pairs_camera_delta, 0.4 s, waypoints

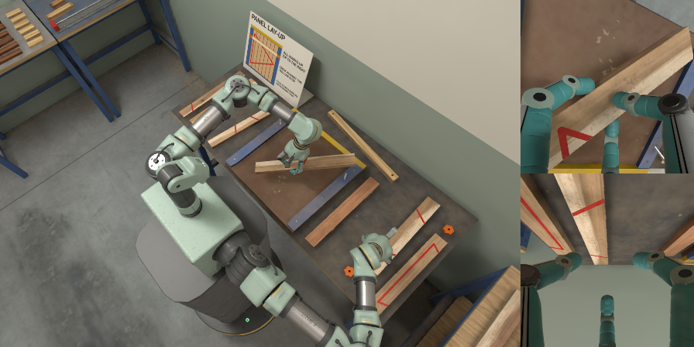R 444 237 1172, 57 -7 82, -32 -94 14, 66, tips 0 -41 146, 35 21 147, -35 20 147. L 121 -39 1337, -18 47 86, -98 -9 -16, 34, tips 0 15 140, 30 -7 145, -28 -9 145. Base. Camera 2163, -8 -47 -88

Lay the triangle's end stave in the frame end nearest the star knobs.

R: position x=-1 y=+0 z=+0 grip=+1 thumb thumb_x=+0 thumb_y=+0 thumb_z=+0 index index_x=+1 index_y=+1 index_z=+0 middle middle_x=+0 middle_y=+0 middle_z=+0 | L: position x=+34 y=+57 z=-17 rotation rx=-3.0 ry=-17.5 rz=-25.7 grip=-15 thumb thumb_x=+0 thumb_y=-1 thumb_z=+0 index index_x=-26 index_y=+5 index_z=-10 middle middle_x=+23 middle_y=+6 middle_z=-9 | base forward=+0 left=+0 turn_left=+0.0
